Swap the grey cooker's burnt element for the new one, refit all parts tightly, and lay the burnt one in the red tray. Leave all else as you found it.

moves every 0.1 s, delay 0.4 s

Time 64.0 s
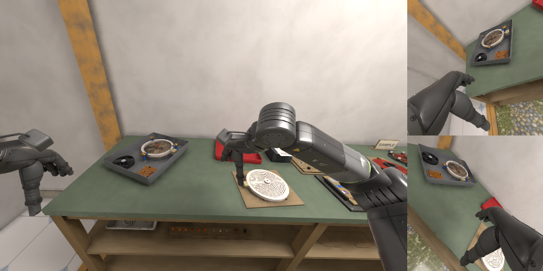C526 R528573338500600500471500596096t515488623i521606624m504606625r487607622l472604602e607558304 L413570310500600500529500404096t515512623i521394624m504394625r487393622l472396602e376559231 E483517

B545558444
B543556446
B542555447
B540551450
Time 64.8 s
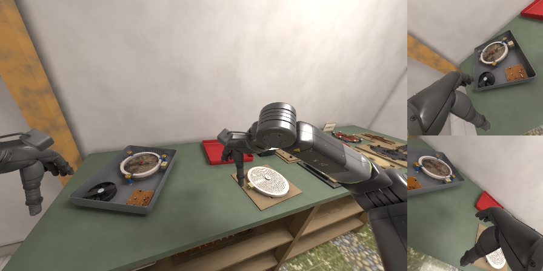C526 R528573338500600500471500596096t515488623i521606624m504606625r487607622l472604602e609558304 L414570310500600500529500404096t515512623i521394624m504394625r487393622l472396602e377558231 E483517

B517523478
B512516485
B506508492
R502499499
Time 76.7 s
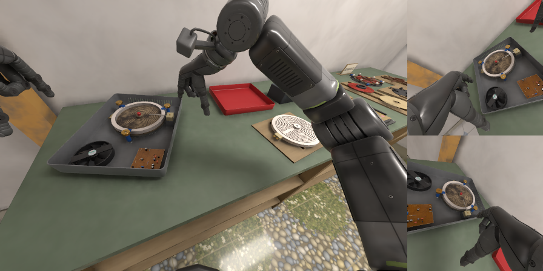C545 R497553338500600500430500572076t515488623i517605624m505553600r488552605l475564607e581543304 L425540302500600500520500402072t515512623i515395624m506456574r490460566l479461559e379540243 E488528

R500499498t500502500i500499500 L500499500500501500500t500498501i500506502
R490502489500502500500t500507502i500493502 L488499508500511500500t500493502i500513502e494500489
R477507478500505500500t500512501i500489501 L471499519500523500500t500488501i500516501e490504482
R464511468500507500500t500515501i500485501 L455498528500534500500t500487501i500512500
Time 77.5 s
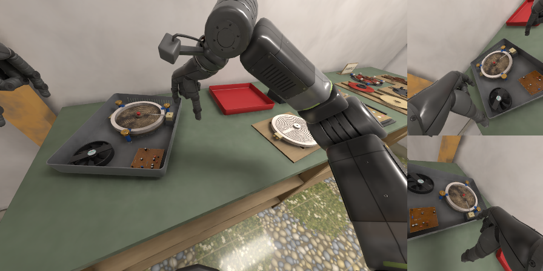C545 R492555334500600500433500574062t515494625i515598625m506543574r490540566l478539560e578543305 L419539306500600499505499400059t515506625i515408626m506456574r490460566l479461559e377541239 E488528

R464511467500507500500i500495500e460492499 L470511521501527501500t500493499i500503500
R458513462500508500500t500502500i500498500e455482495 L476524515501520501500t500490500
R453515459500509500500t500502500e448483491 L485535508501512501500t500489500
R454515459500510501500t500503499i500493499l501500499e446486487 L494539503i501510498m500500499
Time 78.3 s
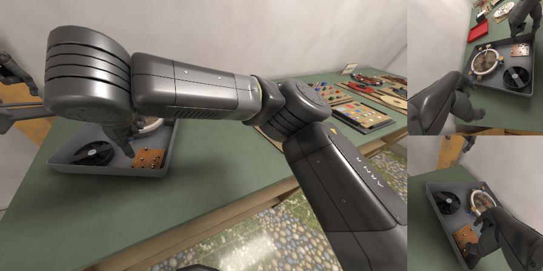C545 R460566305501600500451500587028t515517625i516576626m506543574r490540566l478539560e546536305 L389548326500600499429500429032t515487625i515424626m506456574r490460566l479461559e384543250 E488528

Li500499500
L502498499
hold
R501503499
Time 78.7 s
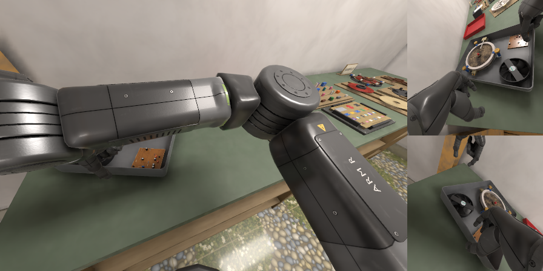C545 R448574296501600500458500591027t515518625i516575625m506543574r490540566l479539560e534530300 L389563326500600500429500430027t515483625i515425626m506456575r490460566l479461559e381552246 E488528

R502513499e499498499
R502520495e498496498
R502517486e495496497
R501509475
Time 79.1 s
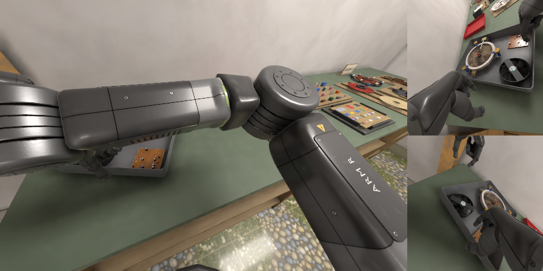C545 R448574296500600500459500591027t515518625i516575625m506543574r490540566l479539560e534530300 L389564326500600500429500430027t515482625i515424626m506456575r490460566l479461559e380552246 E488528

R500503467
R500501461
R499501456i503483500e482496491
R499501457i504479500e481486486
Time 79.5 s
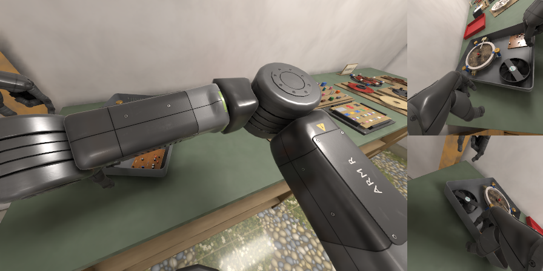C545 R448580293500600500459499591028t515518625i515578626m506543574r490540566l479539560e533528300 L389564326500600500429500430027t515482625i515424626m506456575r490460566l479461559e380552246 E488528

R500501458i504476500e482484485
R501500466i504476499e486488488
R501499483i504476498
R501493497i504478497e502496500
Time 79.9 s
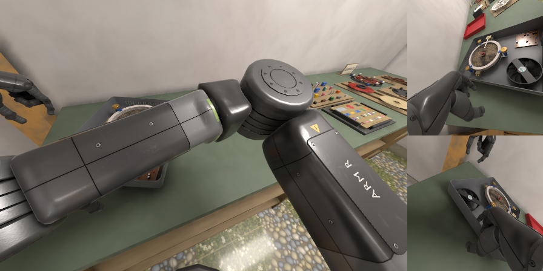C545 R448581279499600501460498592034t515518625i512590625m506543574r490540566l479539560e528527297 L389564326500600500429500430027t515482625i515424626m506456575r490460566l479461559e380552245 E488528

R502478503i503482497e507487497
R504468509499502500500e510484497
R509471526499507500500i500494499e516489502
R513482546500511500500i498510502e522496508
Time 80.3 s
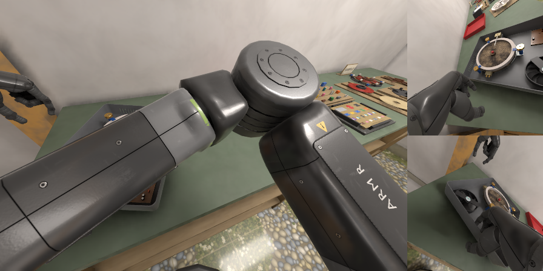C545 R448580271500600501459499591027t515518625i515575625m506543574r490540566l479539560e523521292 L389564326500600500429500430027t515482625i515424626m506456575r490460566l479461559e380552246 E488528

R517492558500514500500i498514502
R517497560500515500500i498511502
R518499561500515500500i499506501
R518499559500515500500
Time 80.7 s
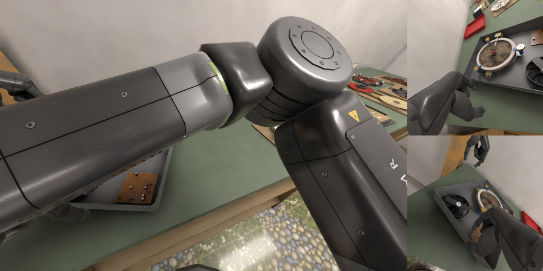C545 R450570278500600500465500594020t515518625i517562623m506543574r490540566l479539560e528516292 L389563326500600500429500430027t515482625i515424626m506456575r490460566l479461559e380552246 E488528

R518499560501515500500e513506507
R517499560501515500500e509504504
R517499560501515500500
R518499560500515500500
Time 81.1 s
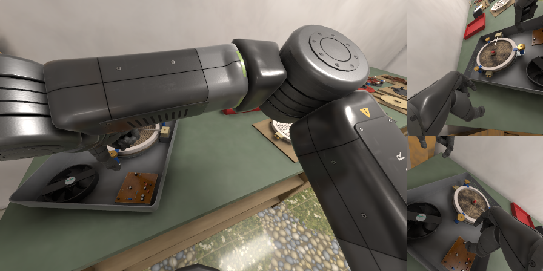C545 R457569302500600499485501599027t515518625i515575626m506543574r490540566l479539560e537518296 L389563326500600500429500430027t515482625i515424626m506456575r490460566l479461559e380552246 E488528

R518499558501515500500
R516502551501514500500
R511509537501510500500
R507512522501505500500e495510502
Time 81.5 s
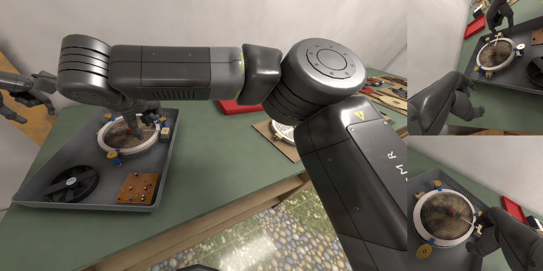C545 R462570324500600499503501600027t515518625i515576626m506543574r490540566l479539560e541521299 L389563326500600500429500430027t515482625i515424626m506456575r490460566l479461559e380552246 E488528

R503508508501502501500e496504501
hold
hold
R501499499
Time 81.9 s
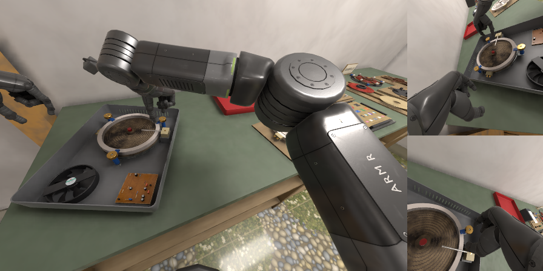C545 R468572346501600499522501597027t515518625i515576626m506543574r490540566l479539560e540525300 L389563326500600500429500430027t515482625i515424626m506456575r490460566l479461559e380552245 E488528

hold
R501493501
R501486503
R501491504
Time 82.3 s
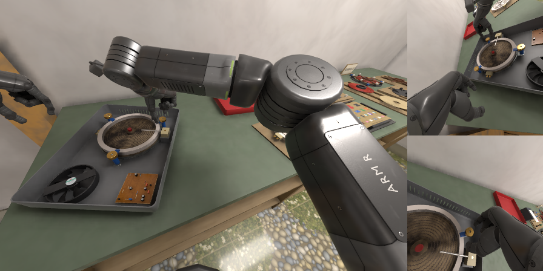C545 R468574348500600500524500597027t515518625i515576626m506543574r490540566l479539560e540526301 L389563326500600500429500430027t515482625i515424626m506456575r490460566l479461559e380552245 E488528

R502506503
R502511502 L501499499
hold
hold
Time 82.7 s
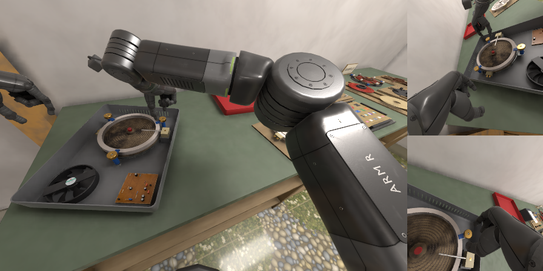C545 R468571348500600500523500597027t515518625i515576626m506543574r490540566l479539560e540525300 L389563326500600500429500430027t515482625i515424626m506456575r490460566l479461559e380552245 E488528

hold
hold
R501505499t500504500i500497500
R501511499t500507500i500494500
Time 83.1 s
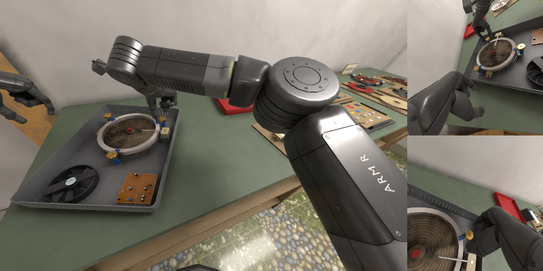C545 R469574350500600500523500597027t515518625i515576626m506543574r490540566l479539560e540527301 L389564326500600500429500430027t515482625i515424626m506456575r490460566l479461559e380552245 E488528

R501513499i500494500
R501509500t500506500i500493500
R501505499t500505500i500493500
Rt500505500i500493500
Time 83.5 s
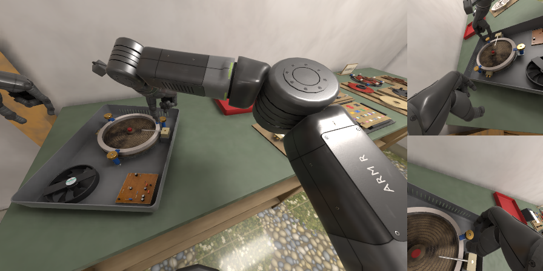C545 R469575350500600500523500597024t515520625i515574626m506543574r490540566l479539560e540527301 L389563326500600500429500430027t515482625i515424626m506456575r490460566l479461559e380552245 E488528

Rt499505500i500493500
Rt500505499i500497499
Rt500507498i501491497l500500499
Rt501514495i502484494m500500497r500500497l500500497
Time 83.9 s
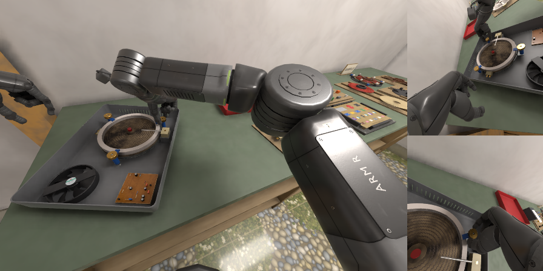C545 R468579350500600500523500597013t515527625i515566626m506543574r490540566l479539560e540529302 L389564326500600500429500430027t515482625i515424626m506456575r490460566l479461559e380552245 E488528

Rt502520493i504479492
Rm500500497r500500497l501500497
Rm500500497r500500497l501501498
Rm500500497l501501498
R501498499500500500500m500500497r500500497l500500498
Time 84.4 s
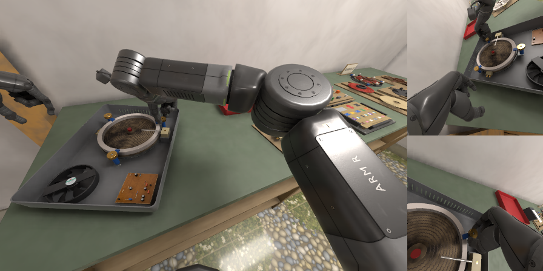C545 R468579350500600500523500597009t515529624i515563625m506544573r490540564l479539558e540529302 L389564326500600500429500430027t515482625i515424626m506456575r490460566l479461559e380552245 E488528

R501498499500498500500m500500497l500500498
R501498499500486500500i502480493m500500497r500501497l500500498
R501498499500473500500e523500505
R501498499500466500500m500500497r500501498l500501498
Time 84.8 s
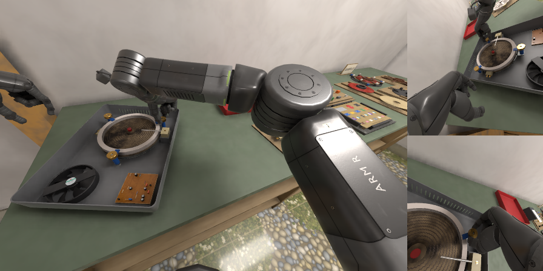C545 R469579350500600500524500597008t515530624i516562625m506544569r490540561l479540555e540529302 L389563326500600500429500430027t515482625i515424626m506456575r490460566l479461559e380552245 E488528

R501498499500464500500
R501499499500464501500
R501499499500463501500m500501499r500501499l500501499e525511505
R501499499500464501500
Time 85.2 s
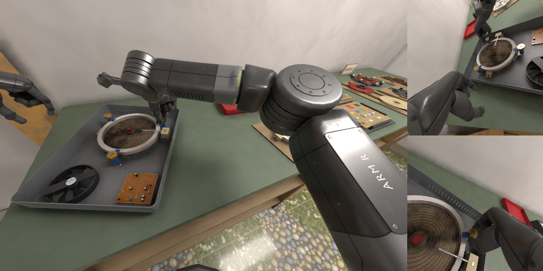C545 R468579350500600500499500600008t516530624i515563625m507544566r490540558l479540553e545530303 L389564326500600500429500430027t515482625i515424626m506456575r490460566l479461559e380552245 E488528

R501498499500466500500
R501498500500478500500r499502499
hold
hold
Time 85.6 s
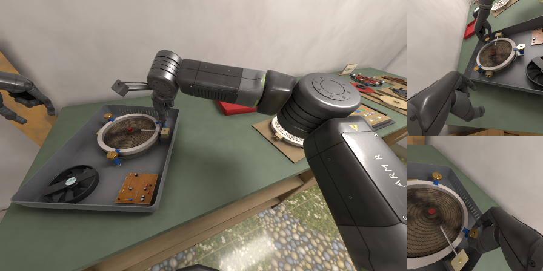C545 R468579350500600500451500587009t516530624i515562625m507544563r490541557l478541551e556532305 L389564326500600500429500430027t515482625i515424626m506456575r490460566l479461559e380552245 E488528

hold
hold
Rt500510497i501490497
Rt499500500i500499500
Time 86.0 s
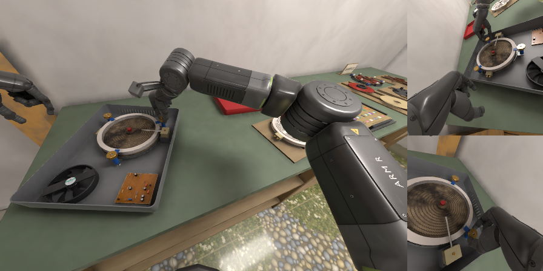C545 R468579350500600500430500572009t516529624i515562625m507545563r490543556l478542551e560536306 L389563326500600500429500430027t515482625i515424626m506456575r490460566l479461559e380552245 E488528

Rt500499500i500501500
Rt500499500i500502500
Rt500499500i500502500
Rt500498500i500502500
Rt500495500i500505500m500500503r500498504l500499503
Rt500496500m500500505r500499504
Rt500499500m500498508r500498507l501498506
Rt499501500m500499507l501499503
R500499498500504500500m500499504r500500503l500500503
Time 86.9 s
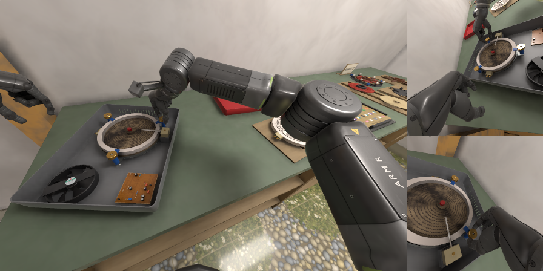C545 R468579350500600500431500572014t516526625i515565626m507545563r490543556l478542551e560536306 L389563326500600500429500430027t515482625i515424626m506456575r490460566l479461559e380552245 E488528

R498500497500512500500m500500502r500500502l500500502
R497500497500518500500m499500502r500500502
R496499498500521500500r500500502e484490497
R496499499500522500500r500500502l501500501
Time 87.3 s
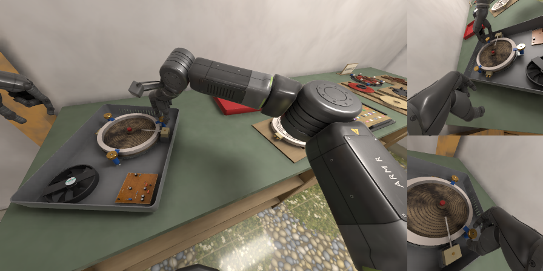C545 R468579350500600500431500572018t515524625i515570626m507543572r490541563l478540556e560536306 L389563326500600500429500430027t515482625i515424626m506456575r490460566l479461559e380552245 E488528

R496499500501521500500m500501501
R496499502501521500500 L509500505500499500500
R497498503500521500500l500499501 L522503516500496500500
R497499504500521500500 L536506527500493500500
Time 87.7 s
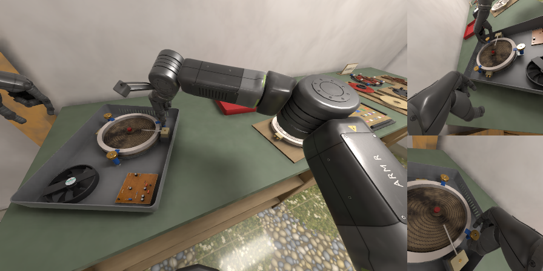C545 R467579349500600500451500587018t515524625i515570626m506543574r490541565l478540558e556534305 L389563326500600500429500430027t515482625i515424626m506456575r490460566l479461559e380552245 E488528

R498499504500521500500t501500500 L544508533500490500500e515502521
R498499505500521500500 L549509536500489500500
R498499506500521500500t504501500 L549509537500489500500
R499499507501521500500t507502500 L543511532501491500500
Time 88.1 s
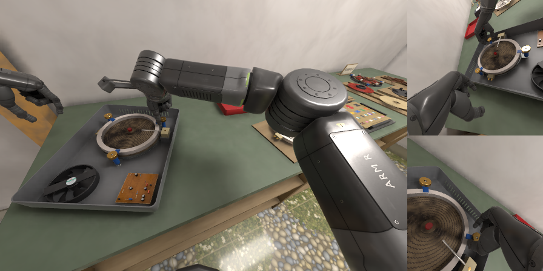C545 R465579350500600500479500598018t513524624i515570626m506544574r490541566l479539559e549531304 L394565330500600500431500427027t515482625i515424626m506456575r490460566l479461559e381553247 E488528

R500499507501521500500t509504500e473515496 L530516522501494500500
R503499507500521500500e475518496 L516515511501497500500
R505500506500522500500t500501500
R507499507500521500500t499501500 L502500500
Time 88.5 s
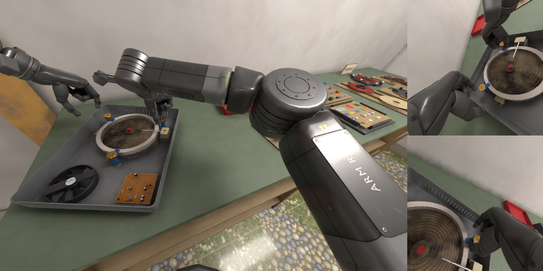C545 R464579353500600500508500600021t512521625i515570626m506544574r490541566l478539560e539531302 L413569346500600499443499418027t515482625i515424626m506456575r490460566l479461559e388554257 E488528

R509499506500521500500t498501500
R510491504500516500500
R511475500501507500500t499500500
R517468495501497500500
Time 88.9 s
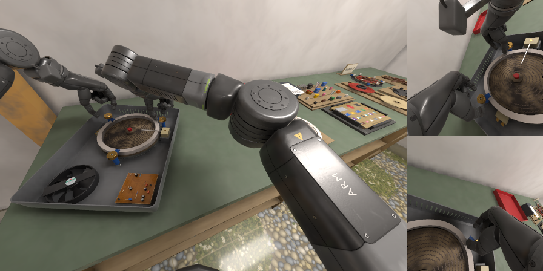C545 R465579356500600500537500593018t517523624i515570626m506544574r490541566l478539560e530535300 L419574350500600500446500416027t515482625i515424626m506456575r490460566l479461559e393556261 E488528

R530476491500489500500e546483514
R540488489500485500500e561484516
R547493487500483500500e570489513
R555494484499479500500e579494508
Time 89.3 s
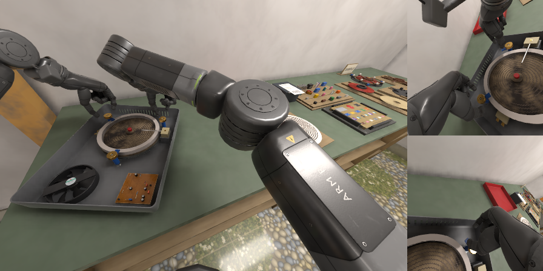C545 R468573357500600500553500585017t515524624i515570626m506544574r490541566l478539560e524535297 L419574350500600500446500416027t515482625i515424626m506456575r490460566l479461559e393556261 E488528

R563494481499475500500e588500501
R568493480499474500500e591508493
R569493479500474500500
R570495480499473500500
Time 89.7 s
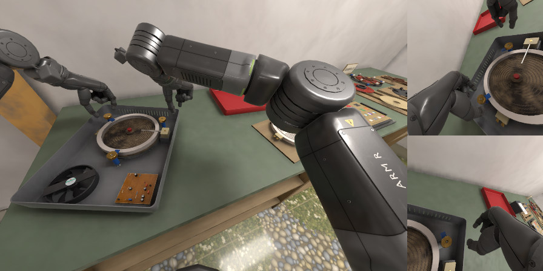C545 R484569353500600501534499594017t515524624i515570626m506544574r490541566l478539560e547528303 L419574350500600500446500416027t515482625i515424626m506456575r490460566l479461559e392556261 E488528

R568494481499473500500
R569495481499473500500
R567494480500474500500
R568494480500474500500e557517450
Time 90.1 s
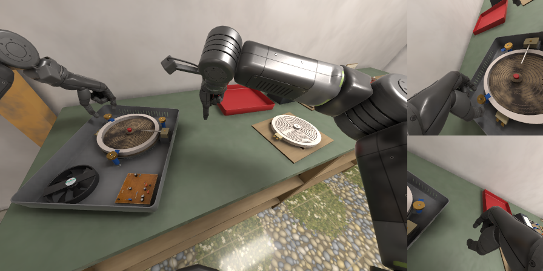C545 R511567346500600501498499600017t515524624i515570626m506544574r490541566l478539560e583530301 L419574350500600500446500416027t515482625i515424626m506456575r490460566l479461559e392556261 E488528

R568494481499474500500
R567494481499474500500
R564494482500475500500
R556495484500478499500
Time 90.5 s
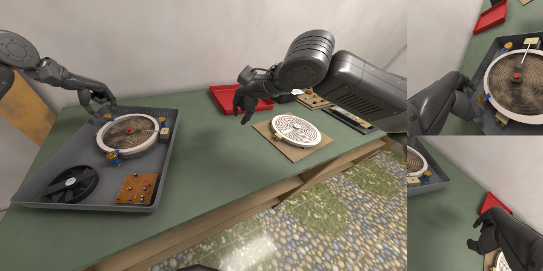C545 R535565339500600500466500594017t515524624i515570626m506544574r490541566l478539560e614538285 L418574350500600500446500416027t515482625i515424626m506456575r490460566l479461559e392556261 E488528

R542496488500483499500
R521497493
hold
R499499499500499499500
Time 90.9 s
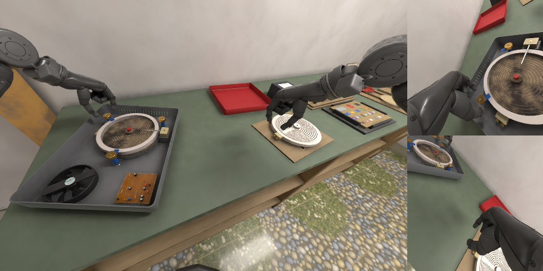C545 R565563331499600500432499574017t515524624i515570626m506544574r490541566l478539560e631545265 L418573350500600500446500416027t515482625i515424626m506456575r490460566l479461559e392556261 E488528

hold
R500498499500500500500
hold
hold
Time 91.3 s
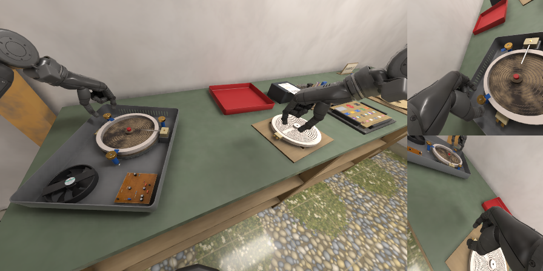C545 R573562329500600500425500566017t515524624i515570626m506544574r490541566l478539560e634547258 L418574350500600500446500416027t515482625i515424626m506456575r490460566l479461559e392556261 E488528

R499499499
R498499499 L499498498
hold
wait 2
L499505499t500495500i500505500
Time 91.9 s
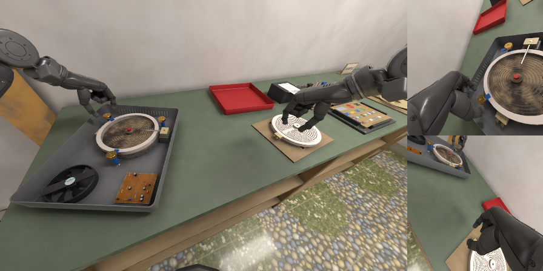C545 R573562329500600500424500565017t515524624i515570626m506544574r490541566l478539560e634547258 L418574350500600500446500416027t515482625i515424626m506456575r490460566l479461559e392556261 E488528

L499511499500499500500
L499514499t500495500i500506500
L499511499t500495500i500506500
Lt500495500i500506500
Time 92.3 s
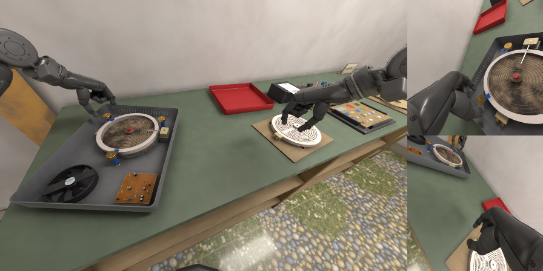C545 R573562329500600500424500565017t515524624i515570626m506544574r490541566l478539560e634547259 L418573350500600500446500416027t515482625i515424626m506456575r490460566l479461559e392556261 E488528

L500501499t500495500i500506500
Lt500495500i500506500
Lt499495500i500506500
L500499499t500495499i500501499
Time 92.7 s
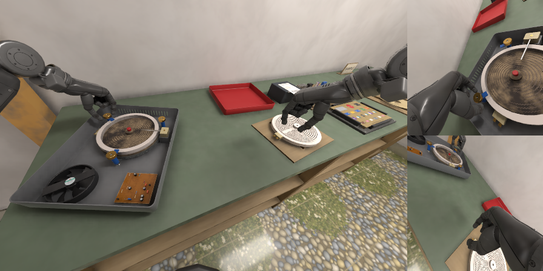C545 R573562329500600500424500565017t515524624i515570626m506544574r490541566l478539560e634547259 L418578350500600500446500416018t516476625i516431626m506456575r490460566l479461559e391558260 E488528

Lt500493498i501509497m500500499
Lt501486495i502516494m500500497r500500497l500500497
Lt502480493i504522492l501500497
Lm500500497r500500497
Lm500500497r500500497l501499498
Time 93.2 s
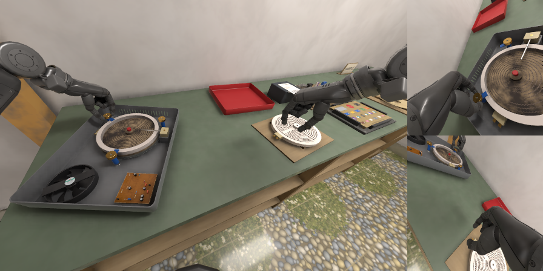C545 R573562329500600500424500565017t515524624i515570626m506544574r490541566l478539560e634547259 L418579350500600500446500416010t515471625i515436626m506456575r490460566l479461559e391559260 E488528

Lm500500497r500500497l501500498
L500498499500498500500m500500497r500500497l500500498
L500498499500486500500m500500497r500500497l500500498
L500498499500473500500e493497492
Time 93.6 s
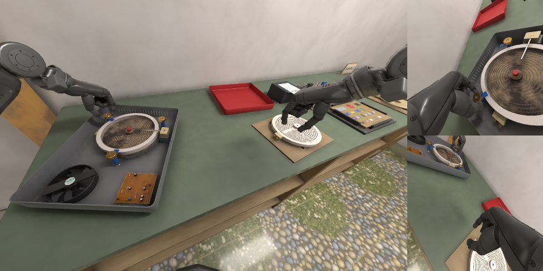C545 R573562329500600500424500565017t515524624i515570626m506544574r490541566l478539560e634547258 L418579350500600500447500416008t515470624i517437625m506456571r490460563l479461557e391559260 E488528

L500499498500465500500i501520493m500500497r500499498l500499498
L499498499500464500500t506481494m500500497l500499498
L499499499500463500500
L499498499500463500500m500499498r499499499l500499499
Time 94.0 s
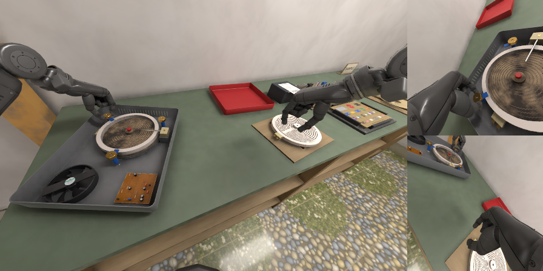C545 R573562329500600500424500565017t515524624i515570626m506544574r490541566l478539560e634547258 L418579350500600500458500409008t514470624i518438625m506456567r491460559l479460554e391559259 E488528

L499498499500463500500
L500499499500466500500
L500499499501478500500t503480493i503519493m500500499r500499499
hold
